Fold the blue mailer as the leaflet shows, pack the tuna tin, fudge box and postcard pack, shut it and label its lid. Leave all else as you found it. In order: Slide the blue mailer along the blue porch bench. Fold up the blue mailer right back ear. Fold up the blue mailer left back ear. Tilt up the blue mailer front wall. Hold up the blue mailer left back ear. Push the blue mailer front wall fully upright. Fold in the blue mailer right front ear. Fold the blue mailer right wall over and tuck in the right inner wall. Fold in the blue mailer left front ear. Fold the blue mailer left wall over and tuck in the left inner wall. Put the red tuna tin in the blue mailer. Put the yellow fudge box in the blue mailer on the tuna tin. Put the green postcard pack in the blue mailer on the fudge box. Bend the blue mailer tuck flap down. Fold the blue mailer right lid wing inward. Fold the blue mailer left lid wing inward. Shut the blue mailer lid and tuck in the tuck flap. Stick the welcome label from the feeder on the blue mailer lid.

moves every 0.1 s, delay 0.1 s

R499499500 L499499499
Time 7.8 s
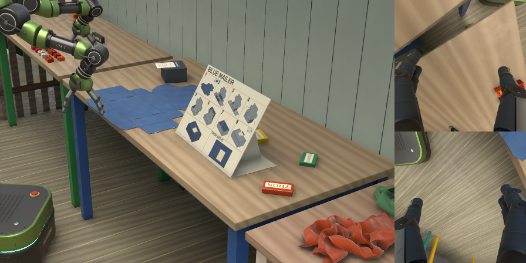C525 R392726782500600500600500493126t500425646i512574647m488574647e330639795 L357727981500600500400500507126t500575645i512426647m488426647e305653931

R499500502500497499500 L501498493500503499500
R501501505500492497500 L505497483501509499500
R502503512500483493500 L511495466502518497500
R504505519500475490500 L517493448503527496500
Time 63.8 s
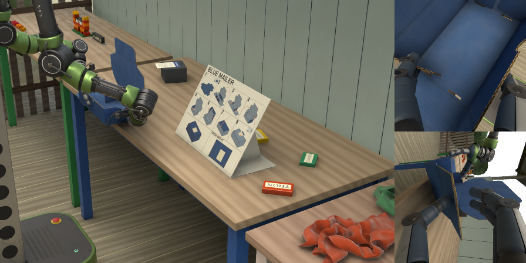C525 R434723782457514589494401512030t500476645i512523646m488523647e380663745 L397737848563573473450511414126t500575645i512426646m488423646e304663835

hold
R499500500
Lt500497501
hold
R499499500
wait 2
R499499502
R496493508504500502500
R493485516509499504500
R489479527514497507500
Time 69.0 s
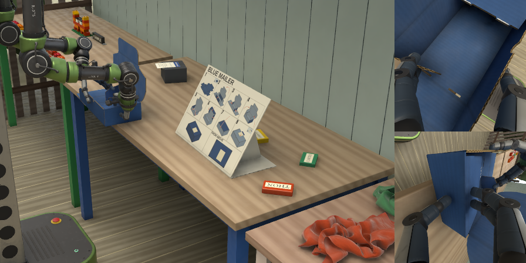C525 R424735806469566568465425556030t500476646i512524646m488523646e360663741 L398736849557576468447504416126t500575645i512427647m488425646e308663837

R495503505474503483500i500494499 Li500473484
R496505505473503482500
R497506504473503482500
R497508504473503482500t500499500i500494499m500498501 Li500472483
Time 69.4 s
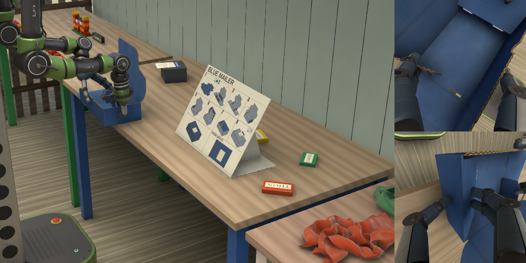C525 R423737807484587547455451575030t500476646i512524646m488524646e361663738 L398735849557576468447504416126t500575645i512428647m488426647e308663838

R498510504474504482500
R498512503475504482500i500494499
R499511502479503484500i500495500m500500499 Lt500498502i500471483m500545506
R499508501486502489500m500501500
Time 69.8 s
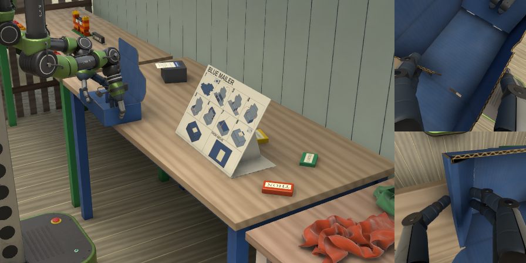C525 R423740808503598520452484586029t500475646i512521646m488522647e367664742 L398735849557576467446504416126t500576645i512428647m488426647e308663838

R500504500i500497500 Lt500497502i500470483
Rt500501499i500498500m500501500 Li500470482
Ri500499500
Lt500496501
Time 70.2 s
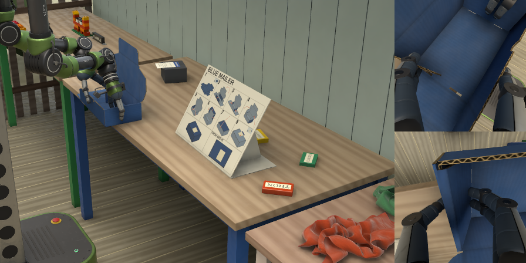C525 R423742808510599512453495588029t500475645i512520646m488523647e368664744 L398735849557575467446504416126t500576646i512427647m488426647e308663838

Rt500501500i500500501 Lm500544506
Rt500499500m500495500 Lt500497500i500470481
R501502497499500499500
R501503496498500499500i500499500m500495500
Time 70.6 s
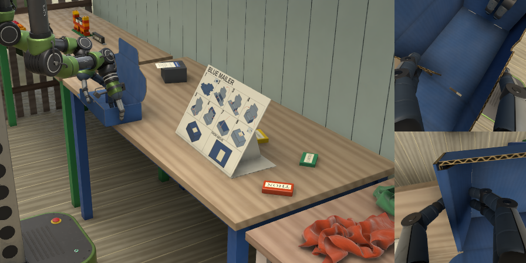C525 R423742808510599511453495588029t500475645i512522647m488521647e368664744 L398735849557576467446504416126t500575646i512427647m488426647e308663838

R501503496t500502500i500497499m500498499
R501502496t500512497i500489497m500491497 Li500469481
R501501496501500500500t500521492i500483494m500485494
R501500495503500502500t500522490i500480492m500482493
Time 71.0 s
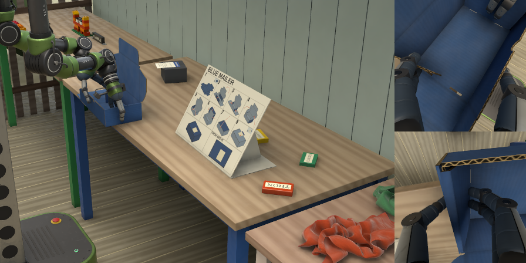C525 R423743807511599510453496588022t500479644i512519646m488518646e368664744 L398735849557575467446504416126t500574645i512427647m488426647e308663838

R501499495507499504500t500519491 Lt500499501i500470480
R502499495510498506500t500519492i500480492m500481493
R502499494513498507500 Lm500543506
R502498494515498507500 Li500469480
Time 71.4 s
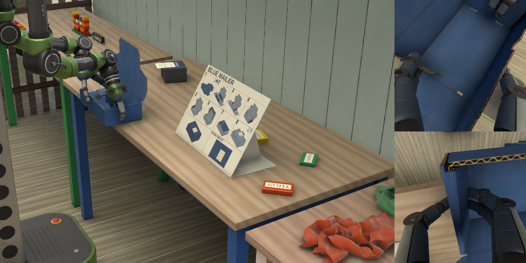C525 R424743806506598518452487587017t500483643i512518646m488517645e366663741 L398735849557575467446505416126t500575645i512427647m488427647e308663838

R501498494515498507500
R501498495514498506500
R501499497510498505500t500514495i500483493m500483493 Li500469480
R500500499504499502500
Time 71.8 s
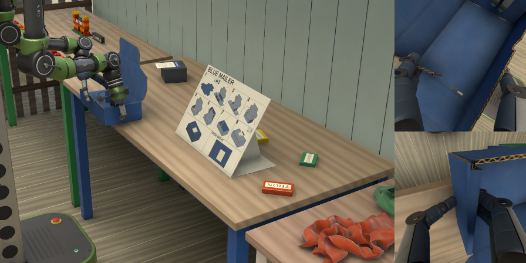C525 R424742805498594533452470582004t500489640i512510644m488510644e362663738 L398735849557575467446505416126t500575645i512427646m488426647e308663838

R499503500496500498500
R498505501490502495500
R498507502485502492500t500513495i500485493m500485493 Lm500542506
R498507503484503491500 Li500468480
